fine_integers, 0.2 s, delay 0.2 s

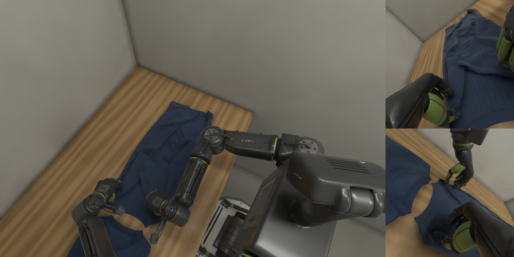R 408 164 47, 0 -1 -100, 100 -4 0, 27, tips 15 26 125, 21 68 126, 4 68 126, -13 69 122, -28 71 109. L 585 207 47, 0 1 -100, -41 91 1, 31, tips 15 -24 124, 21 -70 125, 4 -70 125, -13 -70 122, -27 -72 109. Base. Camera 240 235 984, 23 -44 -87, -84 -54 5
40801,16374,4720,22598,21751,-144,2709,1501,2560,12456,2092,6763,12565,410,6775,12553,-1264,6872,12191,-2759,7055,10923,58471,20669,4661,6654,-30701,-94,3071,1527,-2396,12407,2089,-6965,12518,422,-6969,12523,-1263,-6995,12203,-2739,-7218,10890,0,0,0

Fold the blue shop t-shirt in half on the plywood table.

41015,16394,3006,22583,21763,-120,2668,1501,2560,12397,2089,6715,12503,411,6724,12516,-1266,6866,12194,-2750,7087,10920,58028,20303,2926,6664,-30682,-29,3064,1521,-2318,12422,2065,-7051,12564,430,-6894,12517,-1261,-7001,12200,-2734,-7224,10887,-7,-2,1
